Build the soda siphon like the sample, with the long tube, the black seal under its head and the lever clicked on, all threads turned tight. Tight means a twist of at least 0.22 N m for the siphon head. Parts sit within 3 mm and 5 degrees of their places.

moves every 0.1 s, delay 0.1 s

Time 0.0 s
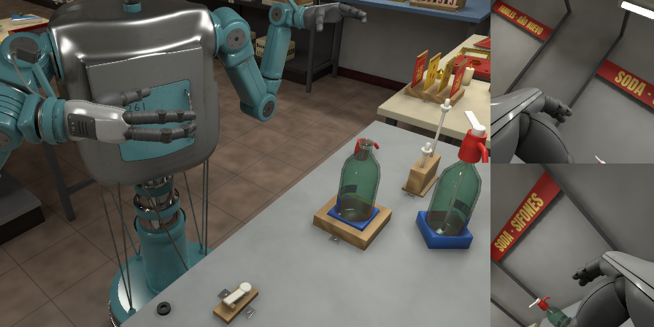C534 R469567386573509567567504426096t515488623i521606624m504606625e371613397 L562572518519507402404521483096t515512623i521394624m504394625e510643547

hold
Lm500502500
Li498500500m500519499
Li496500500m500544485
Li495500500m501556462
Li496500500m502543456
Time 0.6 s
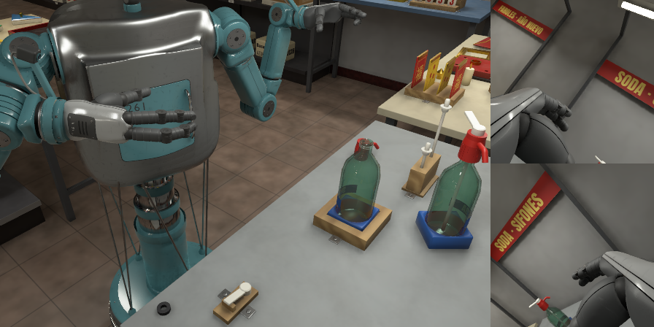C534 R469567387573510567567504426096t515488623i521606624m504606625e371613397 L562572518519507402404521483087t515512623i519395624m504425619e510643547

Lm502520467
hold
Lm500502493
Li500503501m500500495
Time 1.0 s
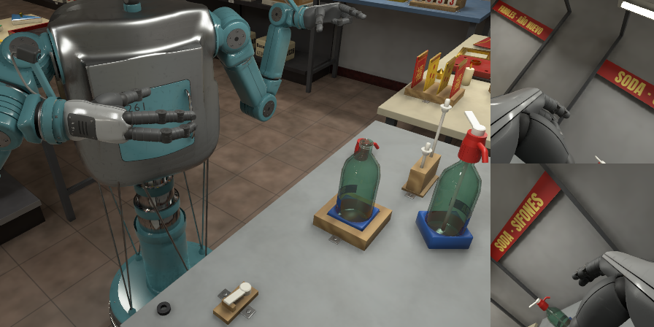C534 R469567387573510567567504426096t515488623i521606624m504606625e371613397 L562572518519507402404521483072t515512623i516395624m506456579e510643547

L504501499502500501500t500494501i500511501
L511503497504499502500t500489501i500516501
L519506496507498503500t500488501i500514500
L525507495509497505500t500487500i500512500
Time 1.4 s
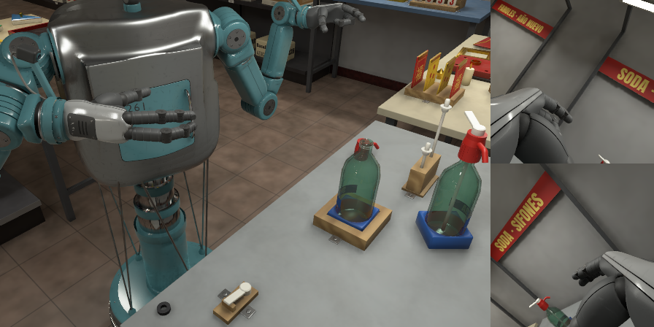C534 R469567387573510567567504426096t515488623i521606624m504606625e371613397 L565573518519511402403520483057t515505624i516408625m506456574e510642548

L527508493510497505500t500487500i500513500
L527508492511497505500t500487500i500513500
L526508492511497505500t500487500i500512500
L525508492510497505500t500489500i500510500
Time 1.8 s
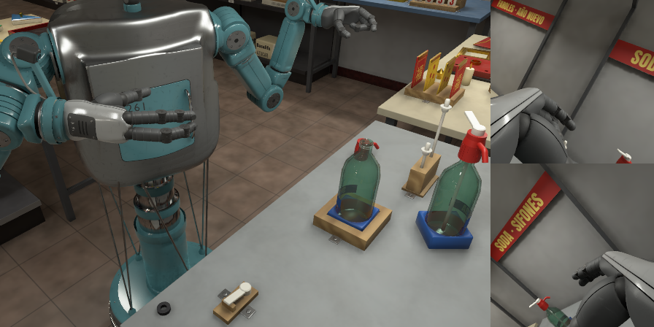C534 R469567387573509567567504426096t515488623i521606624m504606625e371613397 L576577515521527406403516482035t515490624i516423625m506456574e515638554

L525509491510496505500t500490500i500504500
L524508490510496505500t500491500i500504500
L524508490511497505500t500497499i500506499
L524508491511497506500t501483496i502522494m500500497
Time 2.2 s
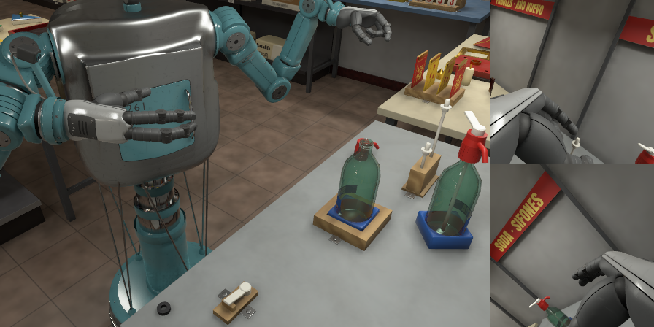C534 R469567387573509567567504426096t515488623i521606624m504606625e371613397 L586581511523542412403512480020t515478624i516430625m506456574e521631559

L525509491510497505500t500498500i499501500m500500501
L525509491510497505500t501488498i501509498m500500499
L526508491510497505500t499505502i498489503m500500502
L526508491511497505500
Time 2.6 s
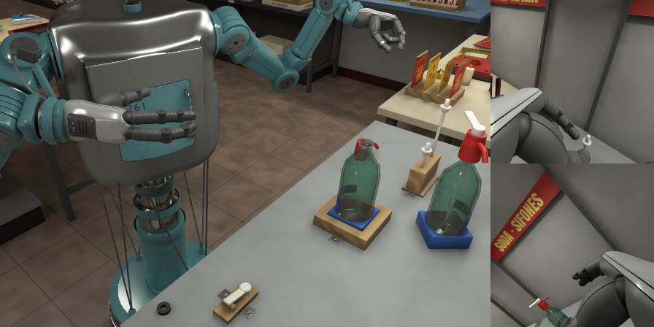C534 R469567387573510567567504426096t515488623i521606624m504606625e371613397 L597585507522557421403507478005t516469623i516441623m506456574e529623562

L526509491511497505500i499491502m500500501
L526509491510496505500
L526508491510496505500
L526508491510497505500
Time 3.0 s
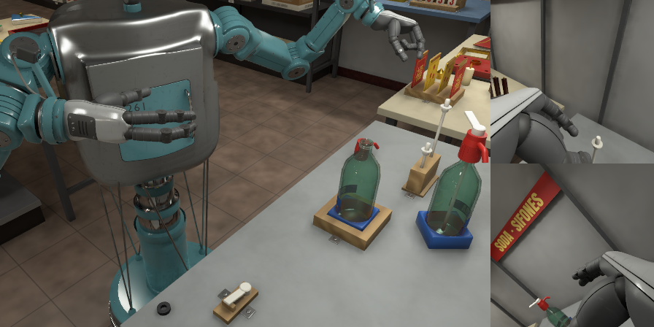C534 R469567387573510567567504426096t515488623i521606624m504606625e371613397 L608589504521570431403504474015t515474624i515432625m506456575e537613563

L526508491511497505500
L526509491511497505500
L523508492509497504500
L519506494507498503500
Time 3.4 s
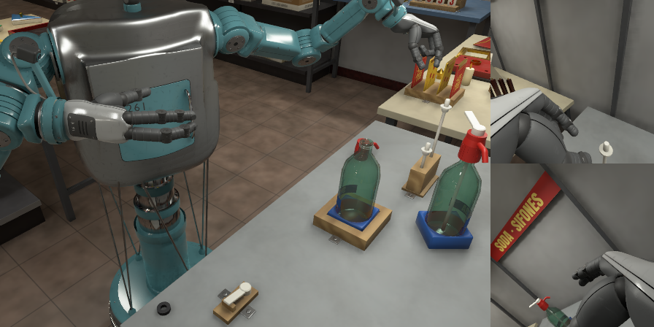C534 R469567387573510567567504426096t515488623i521606624m504606625e371613397 L618593500517581444404501471015t515474624i515432625m506456575e545602561

L512503496505499502500
L505501498
hold
L500500500
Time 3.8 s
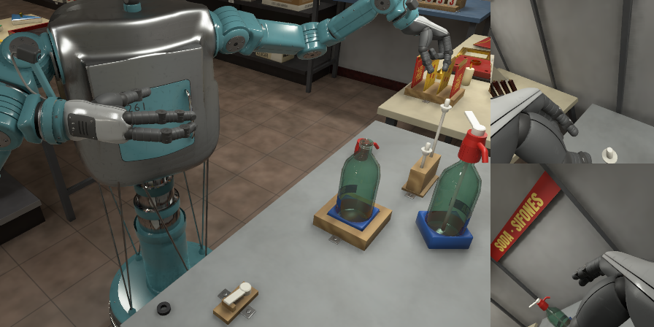C534 R469567387573510567567504426096t515488623i521606624m504606625e371613397 L623595499516585449405500470015t515474624i515432625m506456575e549596559

hold
L501501499
L502506495
L505513489
L509522482
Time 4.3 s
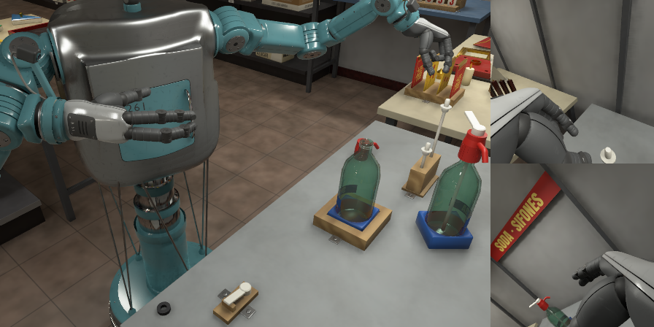C534 R469567387573510567567504426096t515488623i521606624m504606625e371613397 L623597497516584449405500470015t515474624i515432625m506456575e549596559

L511528477
L510529479
L507526483
L505521490e501497500
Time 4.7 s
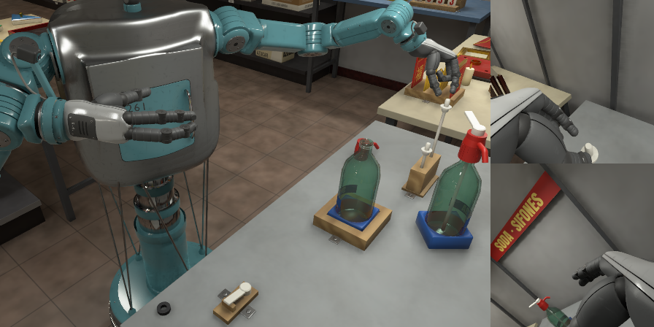C534 R469567386573510567567504426096t515488623i521606624m504606625e371613397 L627608489516585449405500470015t515474624i515432625m506456575e550595557

L503515495e500498501
L501508498e499500501
L500502499499499500500e499501501
hold
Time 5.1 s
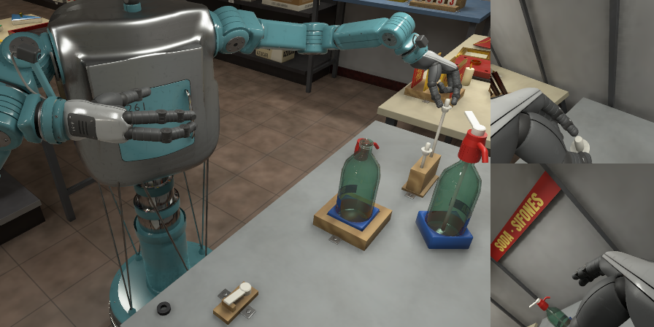C534 R469567387573510567567504426096t515488623i521606624m504606625e371613397 L628613486516584449405500470015t515474624i515432625m506456575e551594557

L500501500500500500500
L500500500t501498500i500501500
Lt500494500i500505500
L500499500
L500499500t500495500i500505500
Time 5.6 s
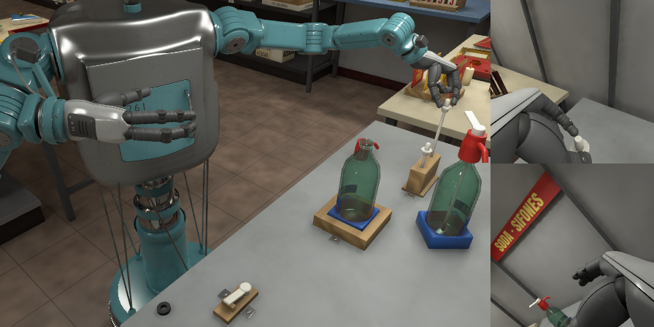C534 R469567387573510567567504426096t515488623i521606624m504606625e371613397 L628613486517584449405500469013t515473624i515433626m506456575e551594557

L500500500t500495500i500506500
L499501501t500496500i500505500
Lt500496500i501506500
Lt500495500i501506500
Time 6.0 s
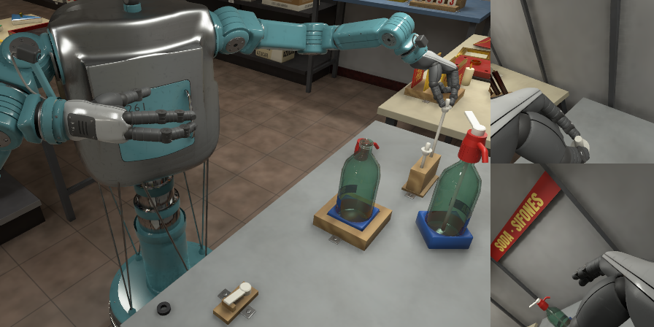C534 R469567387573510567567504426096t515488623i521606624m504606625e371613397 L628613487517584449405500469003t515466625i515440626m506456575e551594557

Lt500497499i501504499
Lt500491497i501509496m500500498
Lt501486495i502514494m500500497
Lt502484494i503516494
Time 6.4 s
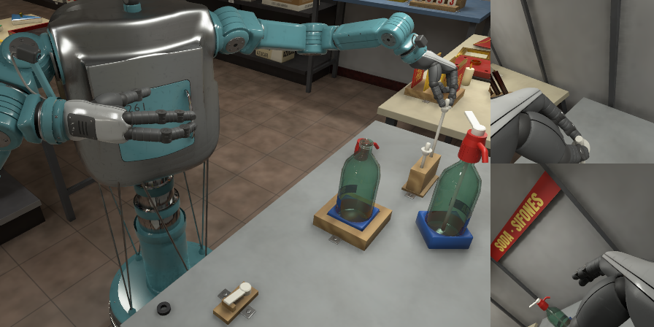C534 R469567387573510567567504426096t515488623i521606624m504606625e371613397 L628613487517584449405500469002t515465625i516442626m506456574e551594557

Li503516494m500500497
Lm500500497
Lt501486495m500500497
Lm500500497
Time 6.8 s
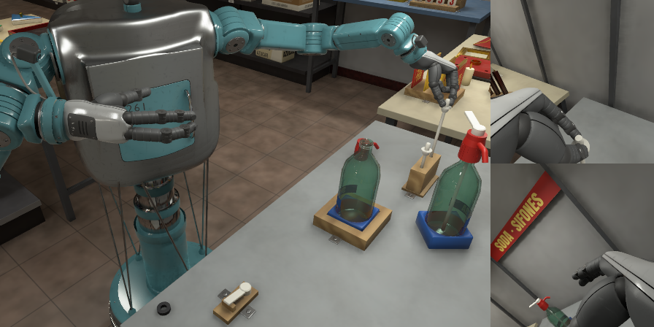C534 R469567387573510567567504426096t515488623i521606624m504606625e371613397 L628613487517584449405500469001t515464624i517441626m506456570e550595557

L500498500
L500491500m500500497
L500482499
L500473500m500500497
L500467500
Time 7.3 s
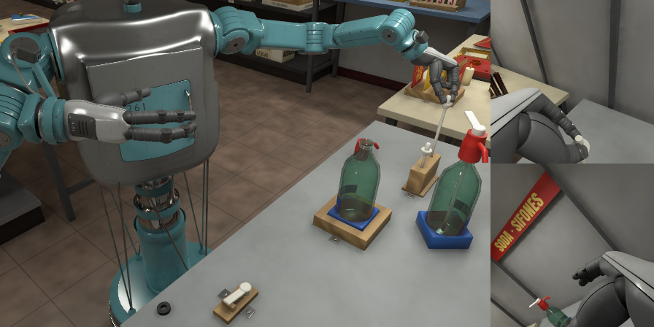C534 R469567387573510567567504426096t515488623i521606624m504606625e371613397 L628610487517584449405500469001t515464624i516441626m506456566e551593557

L500464500m500500497
L500463499
L499462496500501500500
L499460491500502500500
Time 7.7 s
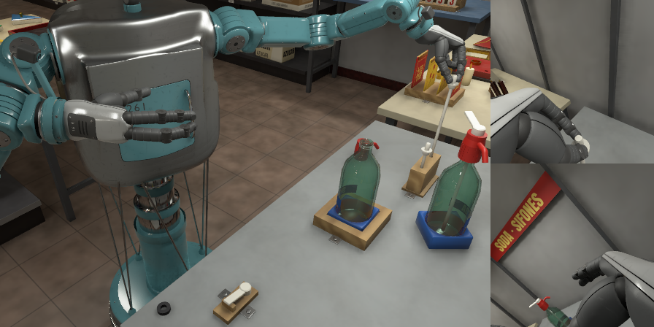C534 R469567387573510567567504426096t515488623i521606624m504606625e371613397 L628595486516584449405500469001t515464624i516441626m506456563e554588554

L497457482500503500500
L496455474500504500500
L495455470500505499500
L495455470500506499500
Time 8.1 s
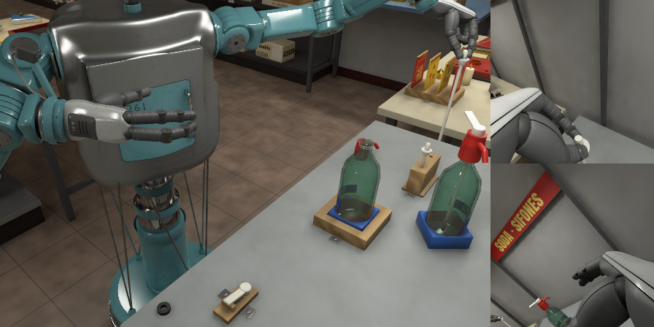C534 R469567387573510567567504426096t515488623i521606624m504606625e371613397 L627578480514584448404500473001t515464624i516441626m506456563e557574549

L493456470500506500500
L491457469500507500500e500463476
L485460468500508499500
L478465468500510499500
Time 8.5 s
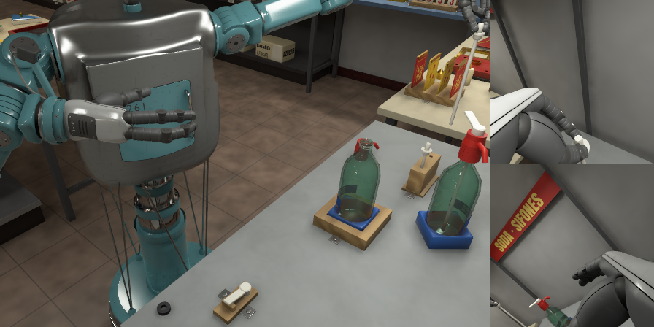C534 R469567387573510567567504426096t515488623i521606624m504606625e371613397 L623559467510584447402500482001t515464624i516441626m506456563e558557540

L469471470499511500500
L462479473499512500500
L456489477500513499500
L453498480500514499500
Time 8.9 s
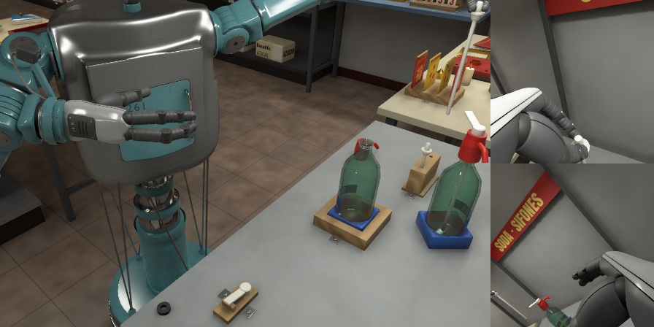C534 R469567386573509567567504426096t515488623i521606624m504606625e371613397 L611547454502584446400501498001t515464624i516441626m506456563e557548534

L451505483500513500500
L450509485500513501500
L450511486500513500500
L451512487500513500500
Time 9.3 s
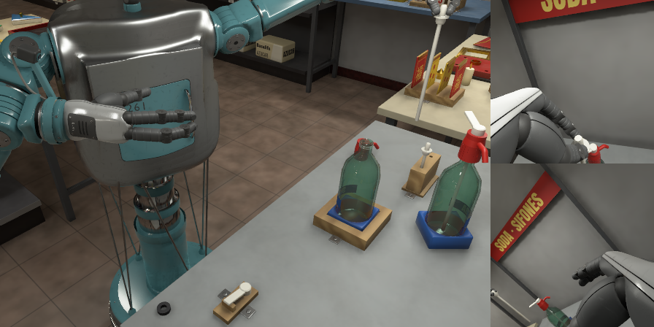C534 R469567387573510567567504426096t515488623i521606624m504606625e371613397 L590547447493584446401502517001t515464624i516441626m506456563e556549536

L453511488500512500500e502507502
L458510489500511501500
L470508492500508501500
L481504495500506501500
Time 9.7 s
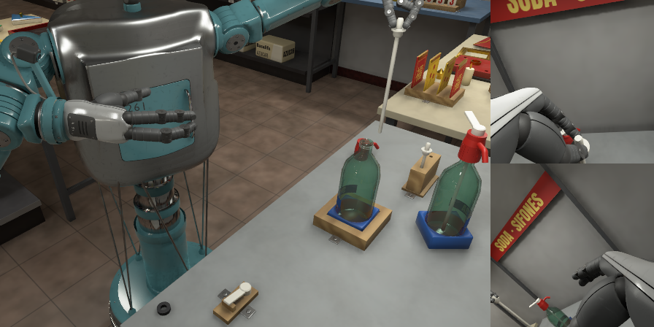C534 R469567387573510567567504426096t515488623i521606624m504606625e371613397 L570552442484584448406503533001t515464624i516441626m506456563e557552538

L491502498
L497501499500501500500
hold
hold
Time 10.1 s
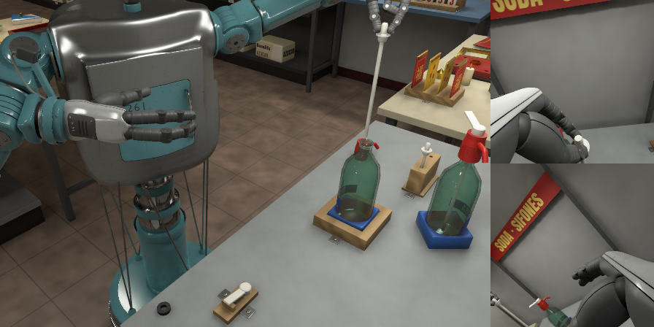C534 R469567387573510567567504426096t515488623i521606624m504606625e371613397 L564553441481584449407502538001t515464624i516441626m506456563e557551538

hold
L502500501
L504500501
L504501501
L502503501
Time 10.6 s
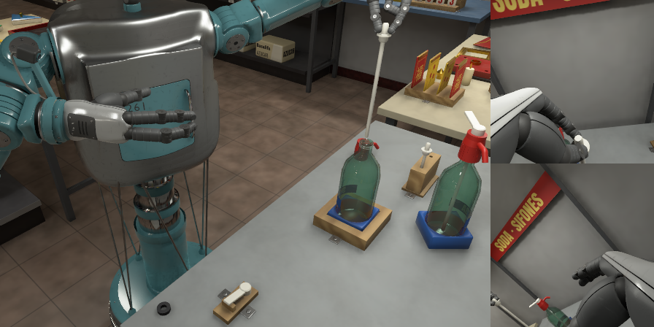C534 R469567387573510567567504426096t515488623i521606624m504606625e371613397 L565553441481584449407502538001t515464624i516441626m506456563e557552538

L501505501
L500505500
L500505500
L500506500
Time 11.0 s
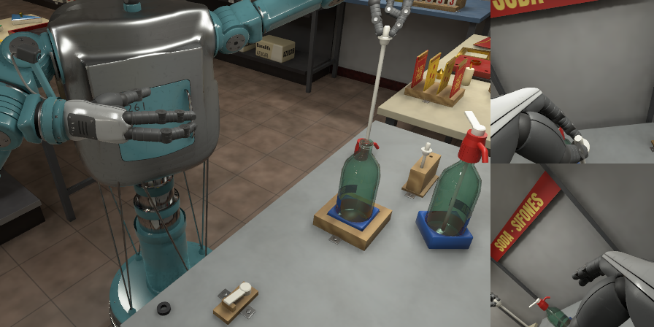C534 R469567387573510567567504426096t515488623i521606624m504606625e371613397 L566555441481584449407502538001t515464624i516441626m506456563e557553538

L500506500
L500506500
L500506500
L500506500
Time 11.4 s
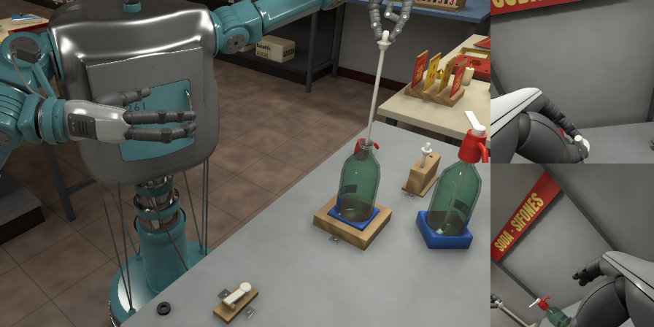C534 R469567387573510567567504426096t515488623i521606624m504606625e371613397 L566557441481584449407502538001t515464624i516441626m506456563e558554539

L500504500
L500502500
hold
hold
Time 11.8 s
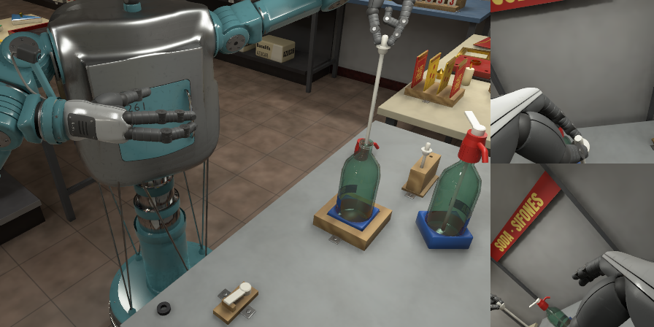C534 R469567387573510567567504426096t515488623i521606624m504606625e371613397 L566559441481584449407502538001t515464624i516441626m506456563e558555539

L500507500
L500515499
L500525499
L500531498
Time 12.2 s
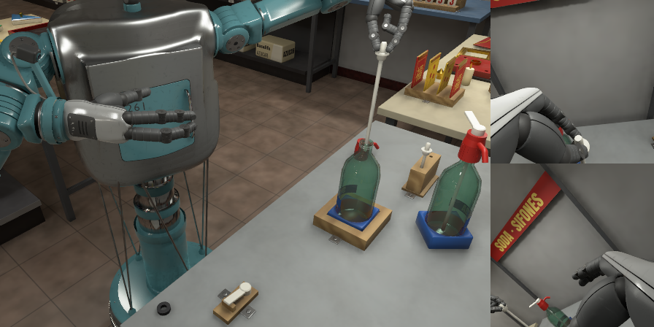C534 R469567387573510567567504426096t515488623i521606624m504606625e371613397 L566563441481584449407502538001t515464624i516441626m506456563e558557540

L500539498501500500500
L500544499
L500546499
L500546499
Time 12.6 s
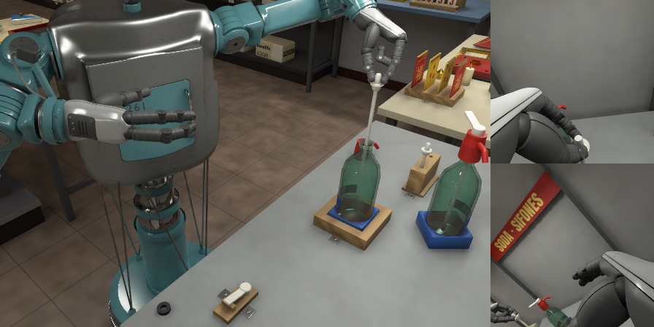C534 R469567386573510567567504426096t515488623i521606624m504606625e371613397 L566580441481585450407502538001t515464624i516441626m506456563e559564543

L500545499501500500500
L500545499
L500541499
L500535500
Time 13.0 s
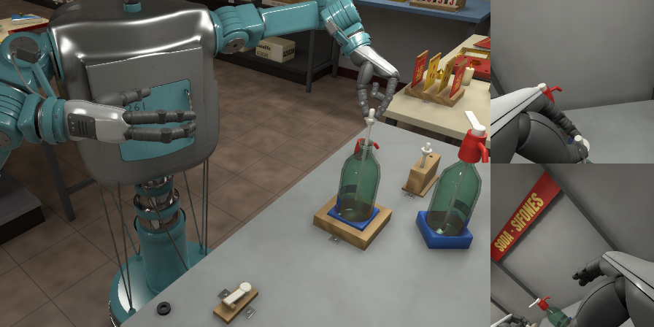C534 R469567386573510567567504426096t515488623i521606624m504606625e371613397 L566599440481585451407502538001t515464624i516441626m506456563e559571545

L500525500
L500518500
L500513500
L500509500
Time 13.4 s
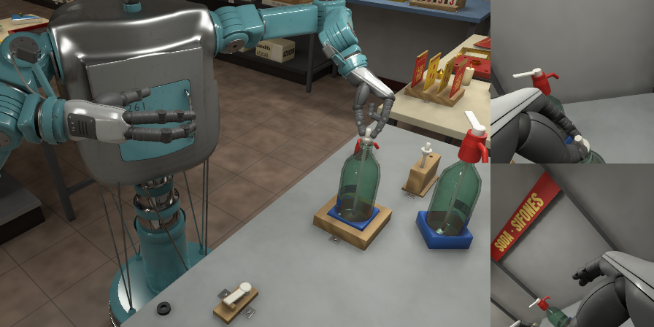C534 R469567387573510567567504426096t515488623i521606624m504606625e371613397 L566609440481585451407502538001t515464624i516441626m506456563e559574546

L500505500
hold
hold
Lt501487496i501514495m500499500
Lt500499500i499499500m500499501
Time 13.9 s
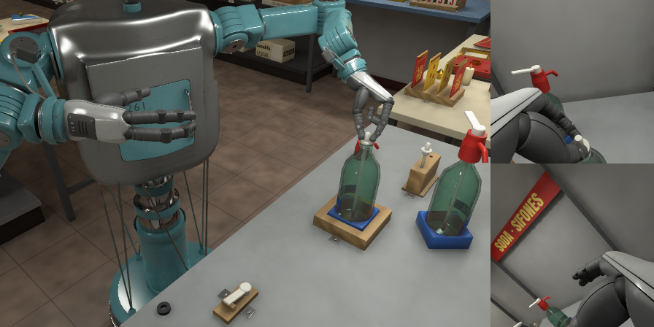C534 R469567387573510567567504426096t515488623i521606624m504606625e371613397 L566611440481585451407502538001t515464624i516441626m506456563e558575546

Lt500517503i499478502m500500504
Lt499533502i499466501m500501508
Lt498540500i498460498m500501505
Lt500534497i500474497m500501507
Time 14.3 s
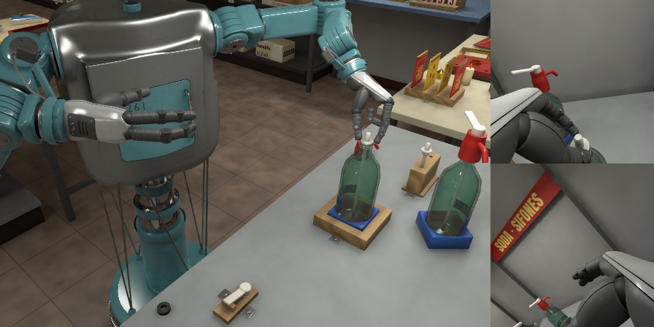C534 R469567387573510567567504426096t515488623i521606624m504606625e371613397 L566611440481585451407502538022t515477627i515423628m507456567e558575546

Lt501521496i501484496m500500505
hold
hold
hold
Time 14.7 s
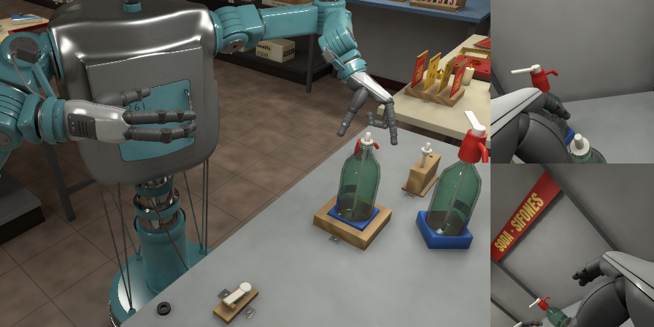C534 R469567387573510567567504426096t515488623i521606624m504606625e371613397 L566611440481585451407502538069t515510624i515396624m507457574e558575546

hold
hold
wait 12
L500490500
L500480502
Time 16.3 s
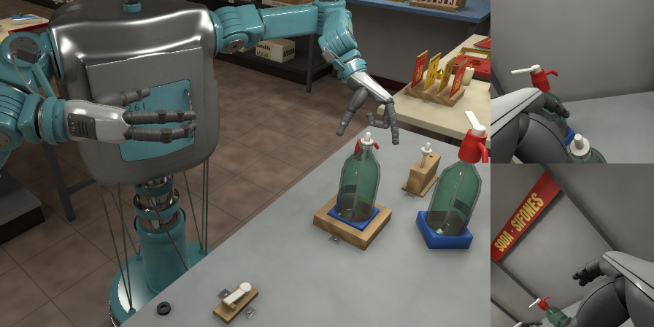C534 R469567387573510567567504426096t515488623i521606624m504606625e371613397 L566611440481585451407501538072t515512623i515394623m506456574e558575546

L500470512500499500500
L501464524501498500500
L501462535501497501500
L501462540501496501500e492519515
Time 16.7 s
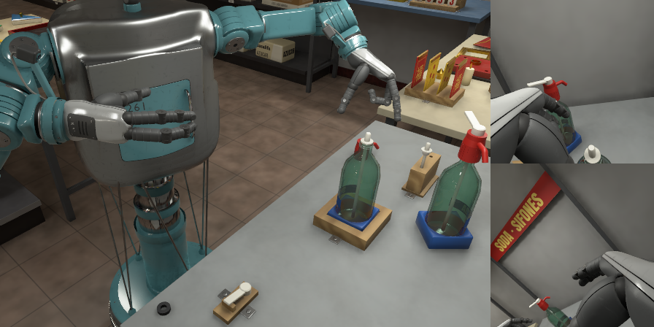C534 R469567387573509567567504426096t515488623i521606624m504606625e371613397 L566598447483585451407502536072t515512623i515394623m506456574e557577549

L501463543502496500500e492514514
L501464544502496500500e494512508
L501465542502496500500e496508506
L501468538502496501500e499503501
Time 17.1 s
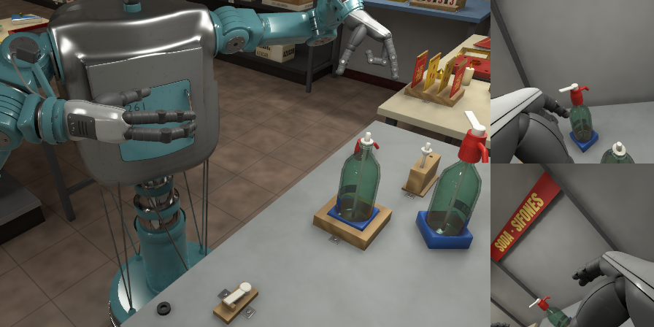C534 R469567387573509567567504426096t515488623i521606624m504606625e371613397 L567582465485586451405501530072t515512623i515394623m506456574e554584555

L501475529e500500500
L501484519e500499500
L501492509501499500500
hold
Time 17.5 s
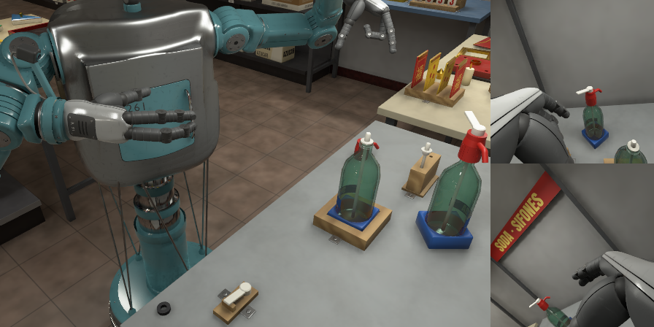C534 R469567387573509567567504426096t515488623i521606624m504606625e371613397 L567573475486586452404500528072t515512623i515394623m506456574e554585555

L500499500
hold
hold
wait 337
L498503492500502500500
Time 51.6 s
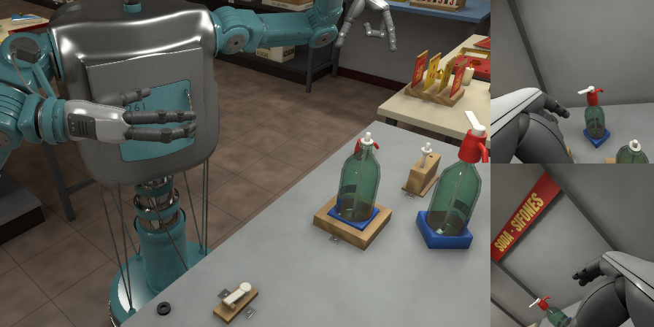C534 R469567387573510567567504426096t515488623i521606624m504606625e371613397 L567573476486587452404500527072t515512623i515394623m506456574e554585555

L495506483500504500500
L491509470499507500500
L488512460499510500500
L486515453499512500500
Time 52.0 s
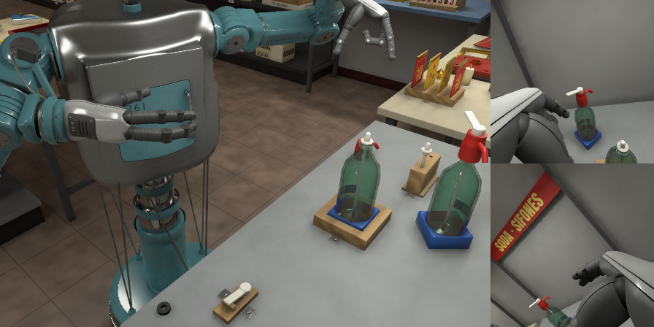C534 R469567387573510567567504426096t515488623i521606624m504606625e371613397 L564576467483587453406500534072t515512623i515394623m506456574e555583554

L486515453499511501500
L490510469499507501500
hold
L500500499499501500500
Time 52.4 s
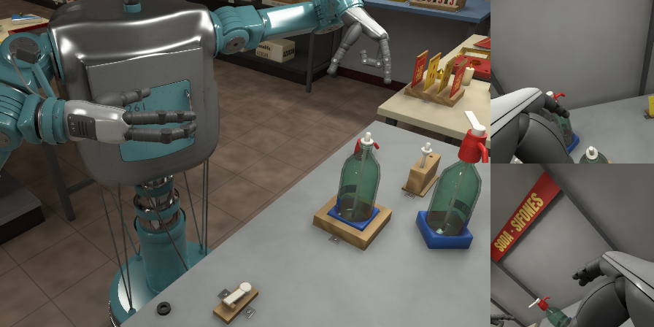C534 R469567386573509567567504426096t515488623i521606624m504606625e371613397 L559581451476586455411499546072t515512623i515394623m506456574e557574549

hold
hold
Le500502500
Le500501500
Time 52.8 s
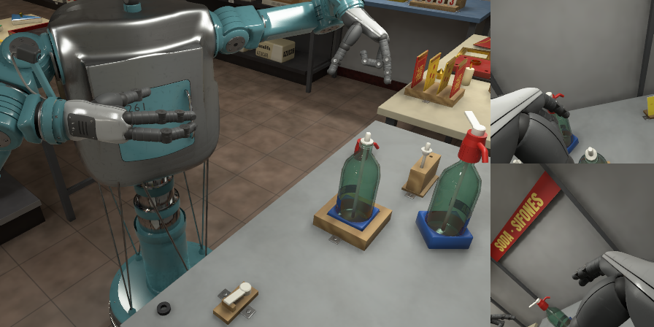C534 R469567386573509567567504426096t515488623i521606624m504606625e371613397 L559580451476586455411500546072t515512623i515394623m506456574e557574549

Le500501500
Le500500500
Le500500500
Le499500501
L500500501e500501501
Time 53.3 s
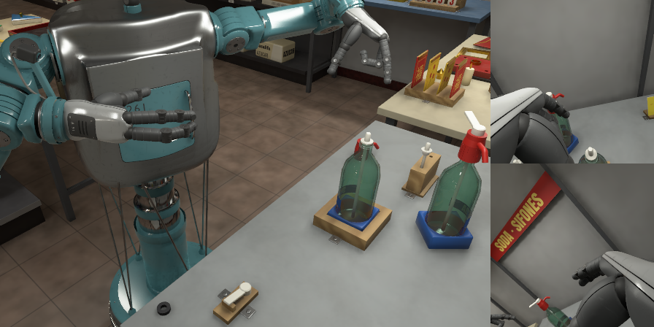C534 R469567387573510567567504426096t515488623i521606624m504606625e371613397 L559580452476586455411500546072t515512623i515394623m506456574e557574549

Le500501500
Le500501500
L498502493500501500500t500490501i500512502e500495498
L493508479500504500500t500485501i500517499e503485493
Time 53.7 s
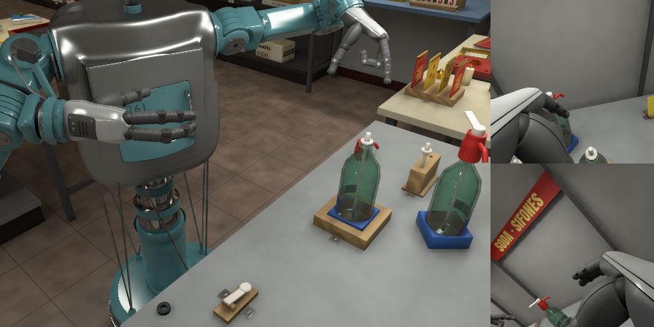C534 R469567386573510567567504426096t515488623i521606624m504606625e371613397 L559581452476586455411500546071t515512623i515395623m506456574e557575549

Re499500502 L489513468499507500500t500485498i500517495e516539452
L483517461499509501500t500487493i500514488
L476523452499512501500t500487485i501512485
L465531443498514502500t500489485i501511489
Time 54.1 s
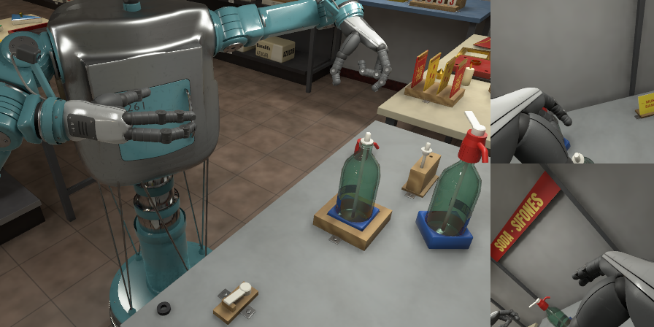C534 R469567387573509567567504426096t515488623i521606624m504606625e371613397 L556584443474586457415500552041t516493620i515417616m506456574e559570545

L460536443498513502500t501490489i500503494
L462532458499509501500t500495495i500502498
L465528470499506500500i500502499
L463529474499505500500t500499499i500502499
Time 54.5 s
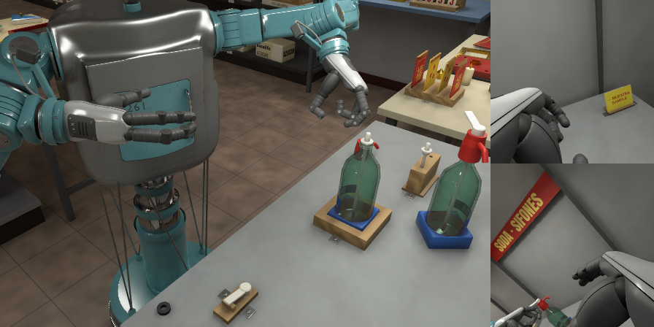C534 R469567386573510567567504426096t515488623i521606624m504606625e371613397 L540597422466585461424500565027t516482607i516424608m506456574e563569527

L463530476499504500500t500497499i500503499m500500499
L463530479500503500500t500499500i500500501m499500500
L463529483500503500500t500498500i500503500m500500499
L463528484t501500500i500499500m500500501
